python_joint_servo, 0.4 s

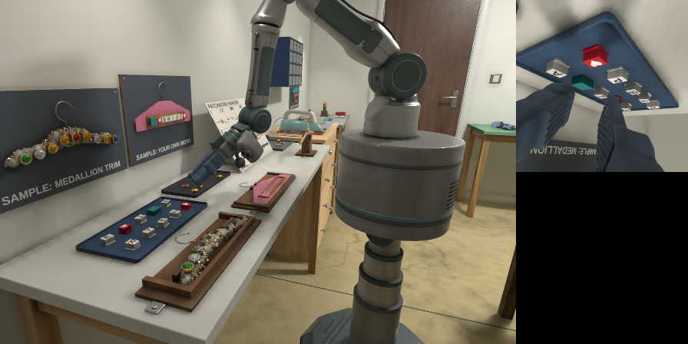R joints -43 48 125 -36 -46 17, 380 473 86, 20 76 -62, -92 36 16, 26. Torso joints 258. Base. Camera -269 975 350, 62 -73 -29, -76 -65 0
arm.servo_j([-0.757, 0.830, 2.187, -0.621, -0.801, 0.290])
arm.gripper.move(0.026)
torso.move(0.258)
base.move(0.000, 0.000, 0.000)

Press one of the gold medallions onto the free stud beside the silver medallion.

arm.servo_j([-0.551, 0.880, 2.135, -0.732, -0.798, 0.294])
